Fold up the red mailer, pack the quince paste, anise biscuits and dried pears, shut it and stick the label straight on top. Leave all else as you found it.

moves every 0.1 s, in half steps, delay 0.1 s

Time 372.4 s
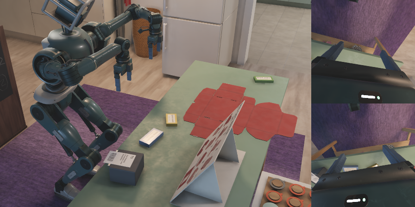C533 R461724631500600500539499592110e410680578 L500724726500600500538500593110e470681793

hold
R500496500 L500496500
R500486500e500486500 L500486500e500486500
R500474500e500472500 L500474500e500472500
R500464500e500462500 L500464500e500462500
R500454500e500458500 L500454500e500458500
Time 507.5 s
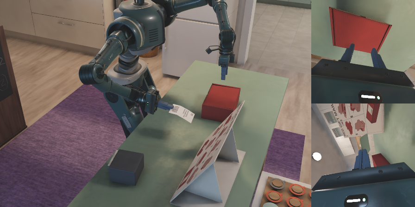C533 R522730591590510458491599504000e434675569 L588719647505600499533499594051e578636717

R579498576500502500500
R577500575
R577500573
R579498574e597574535
R579498576500502500500e601568544
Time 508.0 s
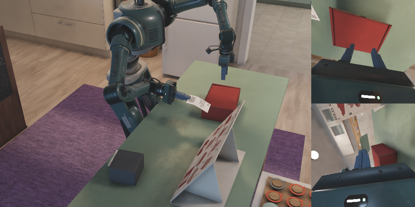C533 R543730612590510457491599504000e457700572 L588719647505600499533499594051e578636717

R579498576e597562553
R577498575e591554558
R577498575e588544563
R577498575500502500500e582536570
R576498571501502502500e576528571
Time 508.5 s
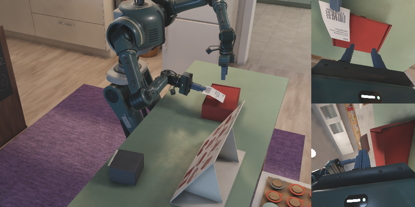C533 R567730635589510455491600504000e488718592 L588719647505600499533499594051e578636717

R559502557504500509500e557516554
R538506538507500516500e539506536
R520506519505498513500
R508502508
R501500502501500502500
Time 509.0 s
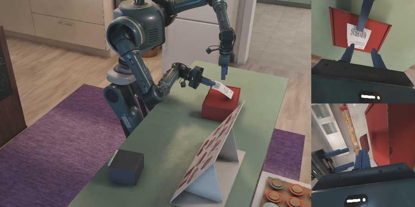C533 R577731644587519456482598508000e497720601 L588719647505600499533499594051e578636717

hold
hold
hold
hold
R495512503500498500500 L513522489500500500475
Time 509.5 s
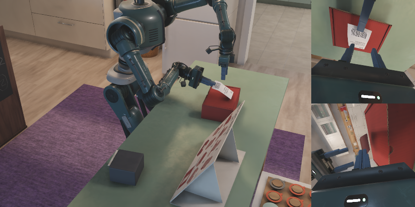C533 R577731644587520455482598508000e497720601 L588719647505600499533499594051e578636717

R491522504500494500500 L526542477
R493530503501496502500 L529550472500502500500
R498530501503498505500 L529550472
R500524502504500511500 L526556477
R500518500506500518500 L523562481e495550470
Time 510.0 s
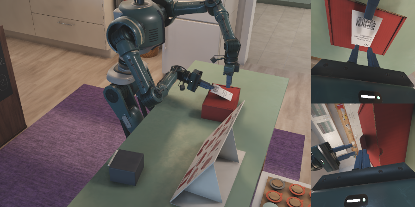C533 R576738645588523458479597509000e495722601 L595730641505600499534499594026e578646710

R500514500507500522500 L513564489e494542474
R500512500507500522500 L503560497e500544490
R500510502507500522500 L500550500e504544499
R500508500508500520500 L501540502e502532500
R500504500506500512500 L502532500e500522500
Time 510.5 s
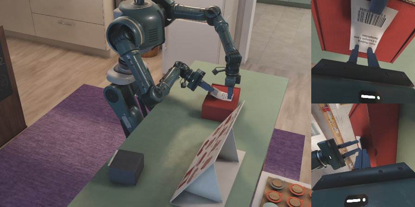C533 R576741645581543460460590515000e496721601 L597744639505600499534500594026e578659706

hold
hold
R500504502502500500521
R500502500
R500498500
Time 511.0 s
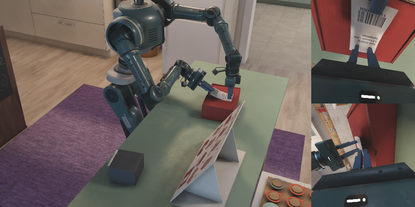C533 R576741645579546460457589516009e497721601 L598744639505600499534500594026e578660706

R503498497 L500530502
R503498497
hold
R502500499501500502500
R491500502504500509500
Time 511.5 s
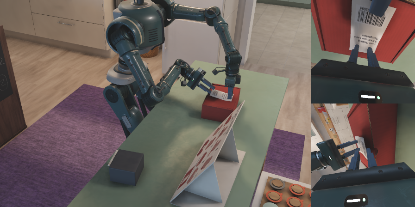C533 R575740645579547461456588517021e497721601 L598744639505600498534500594026e578660706

R480500508505500513500
R473500510507500516500
R473498510506500518500
R473498508506500518500e506498501
R476500507506500518500
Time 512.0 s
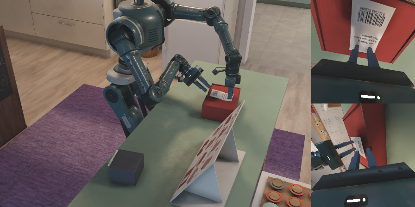C533 R568739648571560464444580521021e497721602 L598744639505600498534500594026e578660706

R487500503504500511500
R498502501
hold
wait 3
R505502497
R507504496
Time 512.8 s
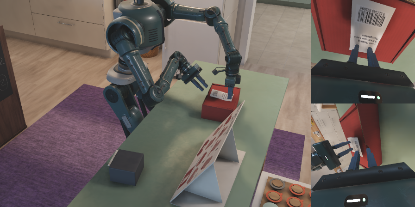C533 R566739648569564464440577523021e497722602 L598744639505600498534500594026e578660706

hold
hold
hold
R488490456504500509500 L498510501
R474478416506500518540 L491494504
R472472401506500518540 L473488510
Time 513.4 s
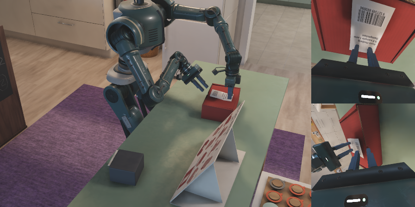C533 R565739645567566465438575523021e495721599 L597744639505600498534500594026e578660706

R473472403506500518540 L460492515
R480474401506500518538 L470512514
R489478397506500518500 L487530505
R495478396507500516500 L496524501
R497478399505500515500e454444452 L498518501
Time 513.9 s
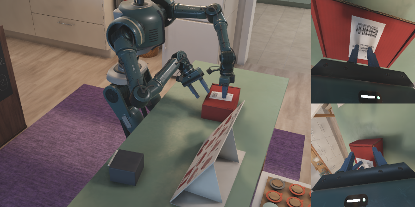C533 R559730614553579470425560528063e479706577 L591744641506600498534500594026e579657709

R497478397505500515500e458442459 L496504501
R495480405505500515500 L489492504
R497486442504500509500 L471488510e501478506
R498494481 L460494515e499474504
L471514512
